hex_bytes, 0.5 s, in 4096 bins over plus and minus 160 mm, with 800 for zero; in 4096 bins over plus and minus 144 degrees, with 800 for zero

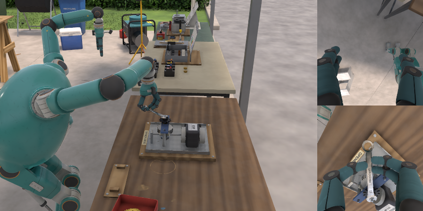R -43 705 1410, 4 100 6, 77 -7 64, 6, tips 0 -13 130, 12 10 130, -12 10 130. L -365 590 2011, 0 100 0, 23 0 -97, 126, tips 0 75 145, 12 -74 147, -12 -74 147. Base. Camera 829, 0 44 90, 100 0 0

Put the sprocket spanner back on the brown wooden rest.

7F68598048007F982EFFF8008087F4800800800800800800800800800800800800000800800800800800800800800800800800800
